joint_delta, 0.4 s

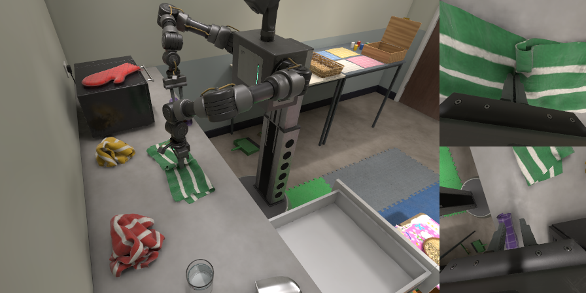R joints 114 32 -110 122 -63 13 91, 451 -163 1082, 0 17 -98, 100 0 0, 30. L joints 94 15 -117 87 -65 6 -16, 552 151 926, 0 1 -100, 4 -100 -1, 2. Torso joints 808. Camera 766 1016 1739, -33 -70 -63, -90 43 0

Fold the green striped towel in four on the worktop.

R500500500498500501499500 L496500499497502498497498
